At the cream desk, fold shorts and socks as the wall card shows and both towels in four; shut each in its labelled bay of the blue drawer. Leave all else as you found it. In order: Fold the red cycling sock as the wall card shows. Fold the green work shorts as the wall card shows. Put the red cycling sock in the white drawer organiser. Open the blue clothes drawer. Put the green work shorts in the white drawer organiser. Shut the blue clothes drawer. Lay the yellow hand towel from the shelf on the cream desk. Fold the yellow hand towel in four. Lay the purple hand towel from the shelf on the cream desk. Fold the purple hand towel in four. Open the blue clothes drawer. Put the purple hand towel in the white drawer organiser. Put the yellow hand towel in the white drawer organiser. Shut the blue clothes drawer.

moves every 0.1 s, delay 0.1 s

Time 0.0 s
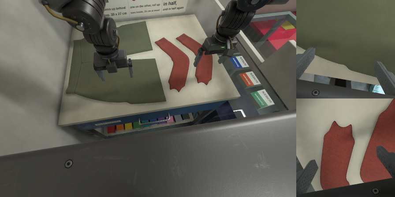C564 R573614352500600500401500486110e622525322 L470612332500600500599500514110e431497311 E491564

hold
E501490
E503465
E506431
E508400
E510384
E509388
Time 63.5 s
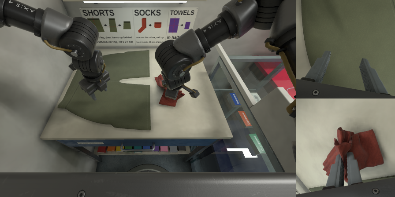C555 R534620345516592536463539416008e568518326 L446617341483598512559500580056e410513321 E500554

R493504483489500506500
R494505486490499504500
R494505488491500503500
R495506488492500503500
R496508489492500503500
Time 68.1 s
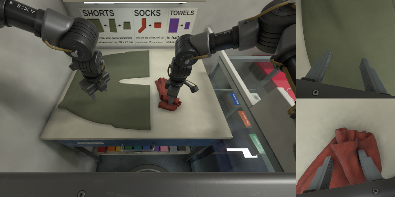C555 R535637345498600496460496408062e585535329 L446617341483598512559500580056e410513322 E500554

hold
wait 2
R500501500
R500502500
hold
R500502500
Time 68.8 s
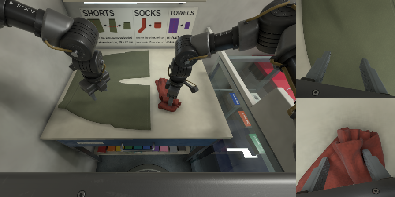C555 R535638345498600496460496408062e585535329 L446617341483598512559500580056e410513321 E500554

hold
hold
R500501499
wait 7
R500499500
R500495500
R500490500
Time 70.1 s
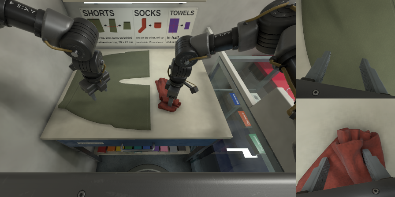C555 R535637345498600496460496408062e585535329 L446617341483598512559500580056e410513321 E500554

R500487500
R500486500
R500491500
hold
hold
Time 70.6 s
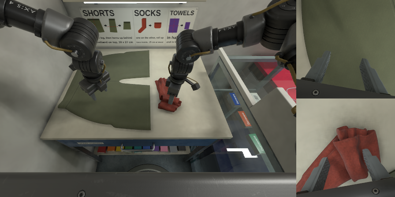C555 R535633345498600496460496408062e586532328 L446617341483598512559500580056e410513322 E500554

R497497496501497500530
R495495493502494499500
R494493491503492499500
R494493491504492499500
R494493491503492499500
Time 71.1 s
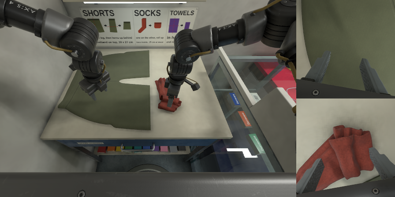C555 R533630342499600500469500405092e584530328 L446617341483598512559500580056e410513322 E500554

R494494492503493499500
R496498494502496499500
R498502497
R500508499
R500511500
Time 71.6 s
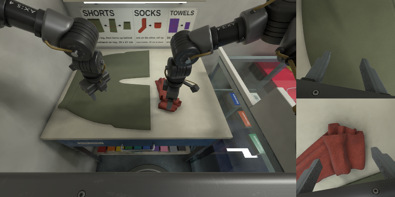C555 R531630340501600503475503403092e582529328 L446617341483598512559500580056e410513322 E500554

R500514500
R500514500
R500514500
R500512500e497507502
R500508500e497503501
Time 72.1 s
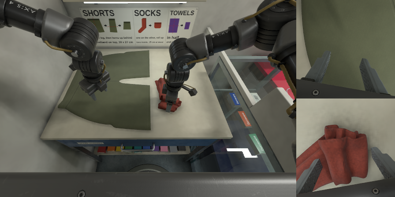C555 R531638340501600503475503403092e581534329 L446617341483598512559500580056e410513322 E500554

hold
hold
hold
R500500500
R500501500
hold
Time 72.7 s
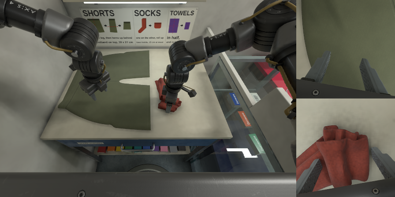C555 R531638340501600503475503403092e580534329 L446617341483598512559500580056e410513322 E500554

R500502500
R500502500
R500502500
R500502500
hold
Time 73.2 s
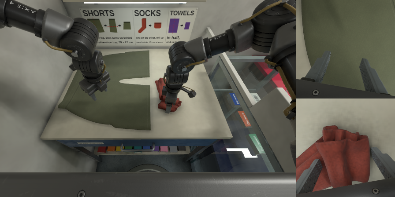C555 R531639340501600503475503403092e580535330 L446617341483598512559500580056e410513322 E500554

R500502499
R500502499
R500502500
R500501500
R500501500
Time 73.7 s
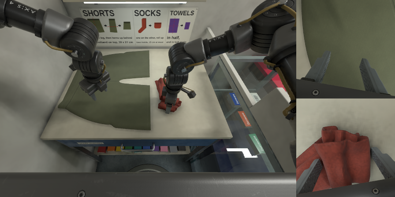C555 R531640340501600503475503403092e580536330 L446617341483598512559500580056e410513322 E500554

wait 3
R500500500500500500495
hold
hold
R500500500500500500495
hold
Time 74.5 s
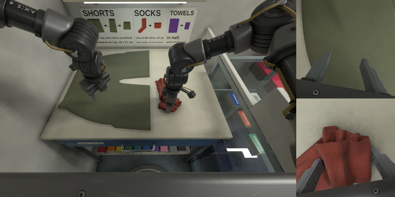C555 R531640340501600503475503403083e580536330 L446617341483598512559500580056e410513322 E500554

R500501499499500500495
hold
R500502500500500500495
hold
R500501500500500500495
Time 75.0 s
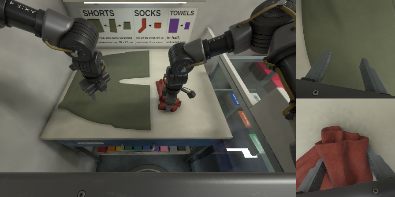C555 R531640340501600503475503403073e580536330 L446617341483598512559500580056e410513322 E500554

R500501500
R500502500499499500495
hold
R500502499500500500495
hold
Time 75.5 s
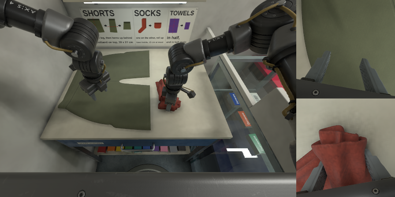C555 R531640340501600503476503403058e580536330 L446617341483598512559500580056e410513322 E500554

R500501499499500500495
hold
R500502500499500501495
hold
R500502499500500500495
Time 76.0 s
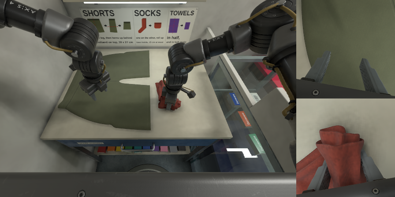C555 R531640340500600503475503403049e580536330 L446617341483598512559500580056e410513322 E500554

hold
R500502499499500500495
hold
R501502500499500500495
hold
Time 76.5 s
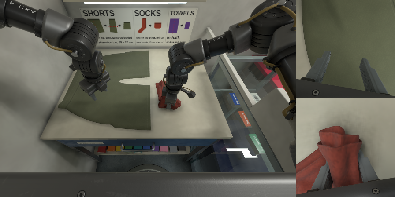C555 R531640340501600503476503403035e580536330 L446617341483598512559500580056e410513322 E500554

R500502499500500500495
hold
R500502499500500500495
hold
R500502500499500500495
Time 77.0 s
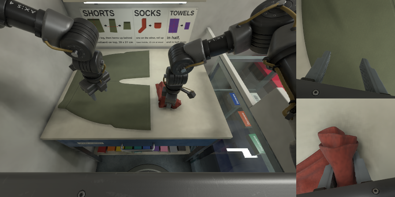C555 R531640340501600503476504403026e580536330 L446617341483598512559500580056e410513322 E500554

hold
R500502499499500500495
hold
R500502499500500501495
hold
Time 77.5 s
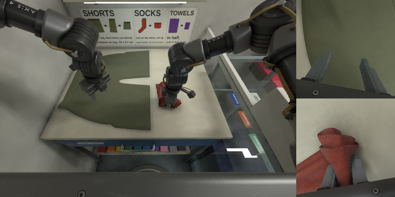C555 R531640340501600503476503403017e580536330 L446617341483598512559500580056e410513322 E500554

R501502500499500500495
hold
R500502500500500500495
hold
hold
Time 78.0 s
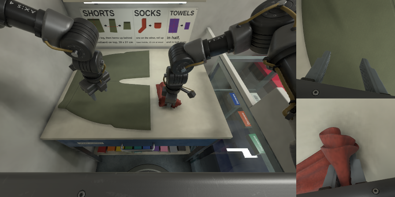C555 R531640340501600503476503403015e580536330 L446617341483598512559500580056e410513322 E500554

hold
hold
hold
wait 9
R501488504499499500500
R502477509498497500500
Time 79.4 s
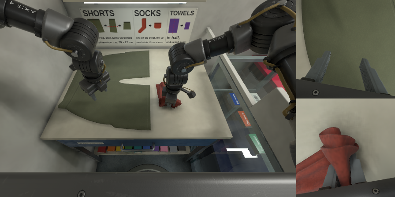C555 R531637341500600503477503403015e581535330 L446617341483598512559500580056e410513321 E500554

R502469513498496500500
R502468512498496500500
R503467510498496500505
R505468508498497500500
R509468505497497500500e507476492
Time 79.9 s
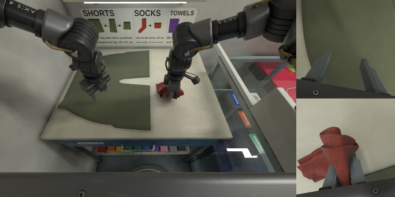C555 R533621346500600499483499401015e583525327 L446617341483598512559500580056e410513322 E500554

R511469501496497500500e510477491
R514469497495497501500e513478490
R516471493495497501500
R519472491495497500500
R519475489495496500500
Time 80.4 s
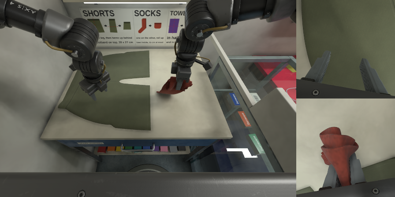C555 R540607344499600491488491401015e590514322 L446617341483598512559500580056e410513322 E500554

R520476488495497500500
R521477486494497500500
R522479484494497500500
R522481483495497500500
R522486481496497500500
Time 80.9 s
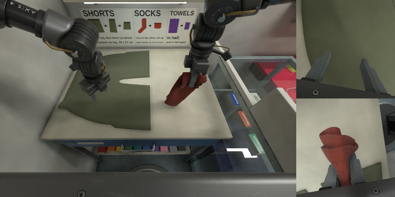C555 R550597337500599483493483402015e599508315 L446617341483598512559500580056e410513322 E500554

R523489479496498500500e522491485
R523493477e523494485
R523496476497499500500e524496485
R522499475497499500500
R522501475497499501500
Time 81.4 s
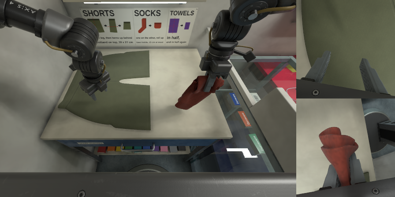C555 R562594325500598478495478403015e611505308 L446617341483598512559500580056e410513322 E500554

R522502475497499500500
R522502475497499500500
R521501475497499500500
R520501476497499500505
R513500484498499500500
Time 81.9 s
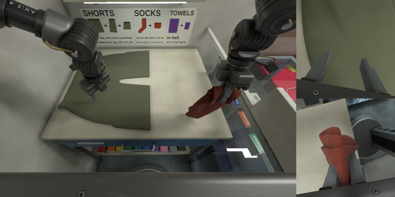C555 R571595314499597475497475403014e623507300 L446617341483598512559500580056e410513322 E500554

R506500493
hold
hold
hold
hold
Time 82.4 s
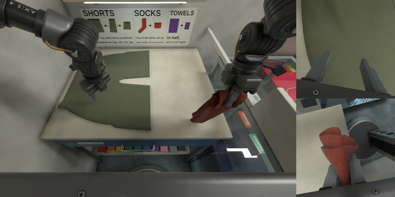C555 R573595312500596474497474404014e624507299 L446617341483598512559500580056e410513321 E500554

hold
hold
hold
hold
hold
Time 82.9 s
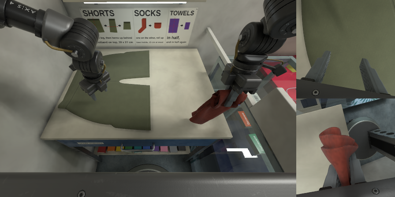C555 R573595312500596474497474404014e624507299 L446617341483598512559500580056e410513322 E500554

hold
hold
hold
hold
hold
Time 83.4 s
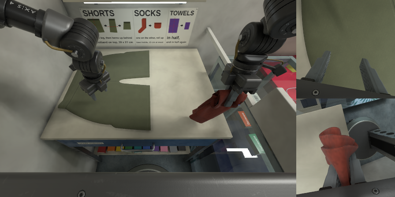C555 R573595312500596474497474404014e624507299 L446617341483598512559500580056e410513322 E500554

hold
hold
hold
hold
hold
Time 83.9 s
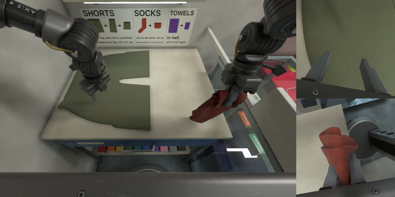C555 R573595312500596474497474404014e624507299 L446617341483598512559500580056e410513322 E500554

hold
hold
hold
hold
hold
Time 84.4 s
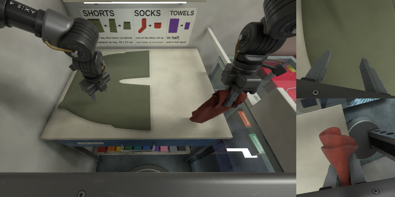C555 R573595312500596474497474404014e624507299 L446617341483598512559500580056e410513322 E500554

hold
hold
R500501500
R501505497
R502510495501499500500
R503513493e505505499
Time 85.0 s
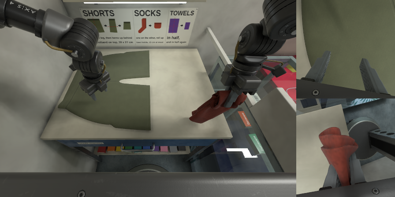C555 R574597311500597475498475403014e625509299 L446617341483598512559500580056e410513322 E500554

R504515494502499501500e505506499
R503517498
R502520504502500500500
R501520510502500500500
R500518515502500500500
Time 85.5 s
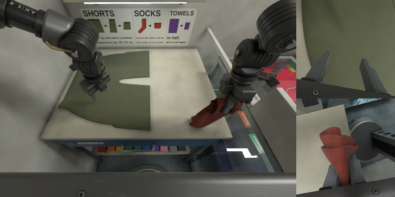C555 R575607312499597477498477403014e626514301 L446617341483598512559500580056e410513322 E500554

R498516518502500500500
R498515519502500500500
R497514519503500500500
R498514520
R498514520502500500500
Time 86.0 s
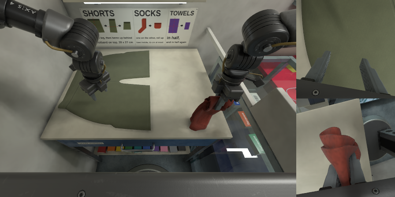C555 R574613321499598480498480402014e623519307 L446617341483598512559500580056e410513322 E500554

R498515519502500500500
R498515517503500500500
R498515516503499500500
R498514516
R497514516502500500500e491506508
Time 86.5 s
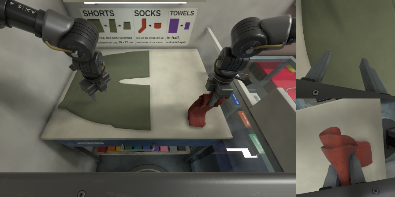C555 R573621329499599484499484401014e619524312 L446617341483598512559500580056e410513322 E500554

R498514517503500500500
R498515516
R498515516502500500500
R498515516502500500500
R498514516503500500500
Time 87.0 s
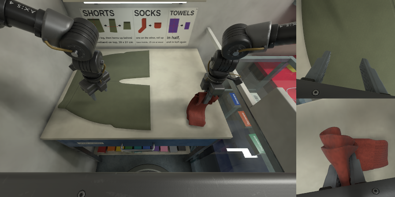C555 R572629338500599487498487401014e615528316 L446617341483598512559500580056e410513321 E500554

R498514516
R498512514502500500500
R499510511
R499509509502500500500e499512503
R500509509e500514503
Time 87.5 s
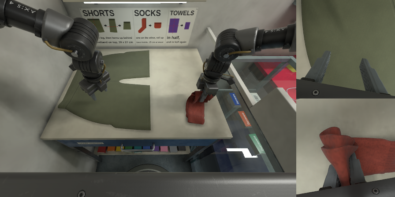C555 R571634344500599490498490401014e613533318 L446617341483598512559500580056e410513321 E500554

R499508509e499512503
R500507509501500500500
R499505506
hold
hold
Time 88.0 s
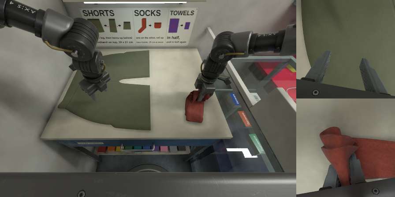C555 R571637347500600491498491400014e612537320 L446617341483598512559500580056e410513322 E500554

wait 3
R500500500
hold
R500500500500500500526
hold
hold
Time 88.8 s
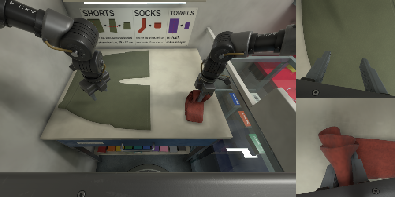C555 R571637347499600491498491400034e612537320 L446617341483598512559500580056e410513322 E500554

hold
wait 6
R500493501
R500485502
R500480503
R500481503
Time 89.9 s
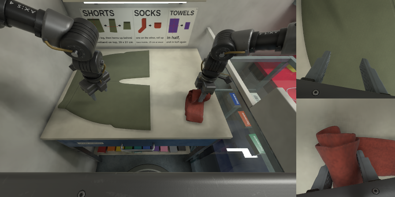C555 R571634348500600491498491400040e612534319 L446617341483598512559500580056e410513321 E500554

R500481501
R500481499
R499481492503502500500
R498482485505504499500
R498483480506506499500
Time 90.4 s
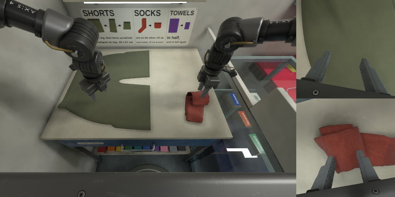C555 R571624347499600493496493400040e615528316 L446617341483598512559500580056e410513321 E500554

R498485480506506500500e513487488
R498491487504504500500
hold
R499500499
R500500500500500500500
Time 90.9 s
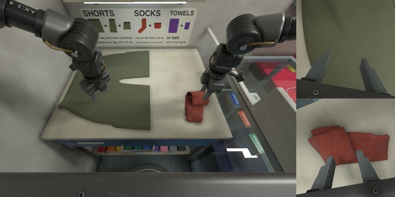C555 R570620341500600500489500401040e618525313 L446617341483598512559500580056e410513322 E500554

hold
hold
R499503503499500500540
R498507507499500500540
R498510508499500500540
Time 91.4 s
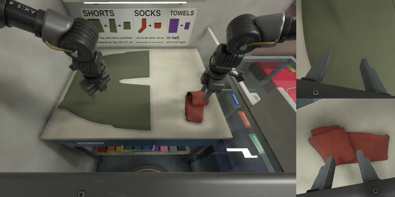C555 R570620341500600500489500401040e617526314 L446617341483598512559500580056e410513322 E500554

R498509508499500500540
R498509507499500500540
R498509507499500500533
R499512505
R500515503
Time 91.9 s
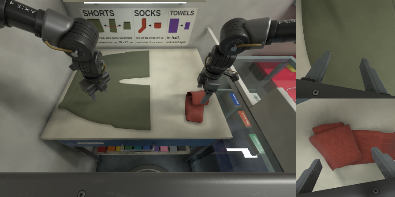C555 R569625345500600498489498401104e614529316 L446617341483598512559500580056e410513322 E500554

R500516501
R500516499
R500516499
R500516500
R500517500
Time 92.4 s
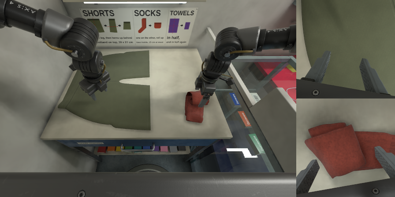C555 R569634345500600498489498401104e614535318 L446617341483598512559500580056e410513322 E500554

R500516500
R500510499
R500503500
hold
hold
hold
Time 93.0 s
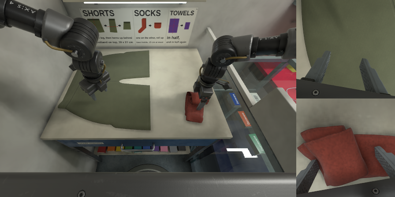C555 R569638345500600498489498401104e614538319 L446617341483598512559500580056e410513322 E500554

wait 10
R500501500
hold
R500502500
R500502500
R500502500
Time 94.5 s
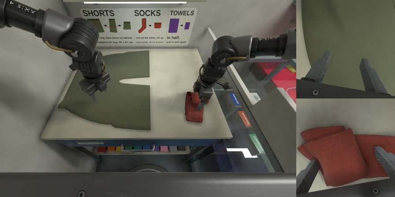C555 R569639345500600498489498401104e613538319 L446617341483598512559500580056e410513322 E500554

R500502500
hold
R500501499
hold
R500501500
R500501500
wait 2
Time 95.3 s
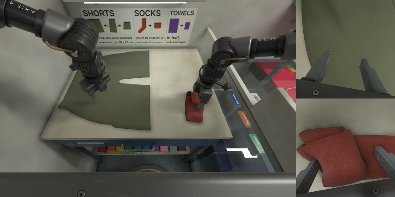C555 R569639345500600498489498401104e613539319 L446617341483598512559500580056e410513322 E500554

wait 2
R500501500500501501500
R500502500501501501500
hold
R500502499502500500500
hold
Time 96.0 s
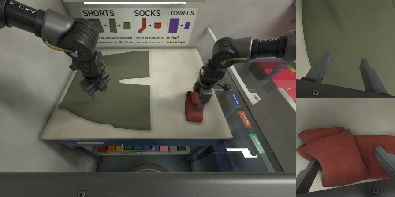C555 R569640346499600500489500401104e614539318 L446617341483598512559500580056e410513322 E500554

hold
R501501500
hold
hold
R500501500500500500495
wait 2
R501501500500500500495
